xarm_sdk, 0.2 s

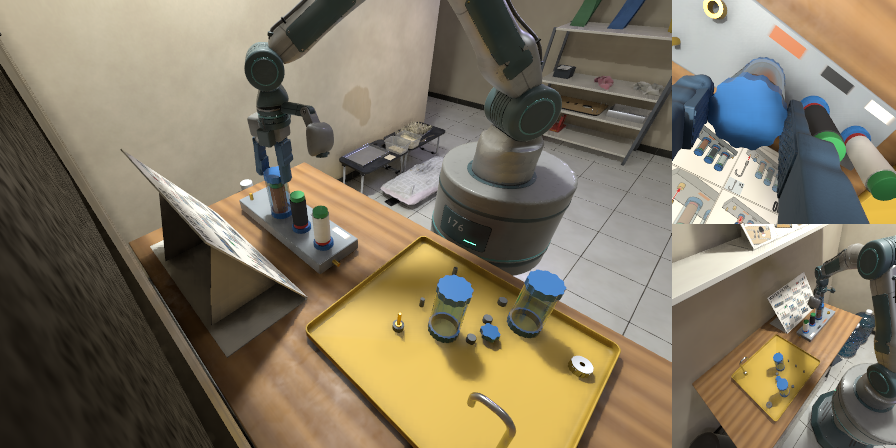R 532 -291 160, -2 -1 -100, -36 93 0, 55. Base. Camera 857 328 569, -47 -61 -64, -77 63 -4
arm.set_servo_cartesian([532.1, -291.4, 159.9, -180.0, -1.1, -158.6])
arm.set_gripper_position(515)
base.move(0.0, 0.0, 0.0)

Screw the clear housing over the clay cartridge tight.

arm.set_servo_cartesian([546.9, -289.3, 160.3, -180.3, -0.2, -188.6])
arm.set_gripper_position(429)
